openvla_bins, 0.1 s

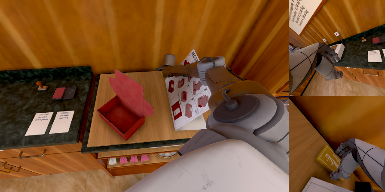R 199 -191 1063, 33 56 76, -10 -78 62, 72, tips 12 7 134, 25 96 135, 6 96 135, -11 96 131. L -666 158 284, -14 50 85, 65 70 -31, 40, tips 14 -22 134, 25 -79 136, 6 -78 135, -11 -79 132. Base. Head -36 50. Camera 721, 0 -65 -76

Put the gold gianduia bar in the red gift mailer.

128 129 128 128 128 128 155 128 129 128 128 127 128 128 126 128 128 126 128 128 128 128 128 128 128 99 128 128 128 128 128 128 128 128 128 128 128 128 128 128 128 128 128
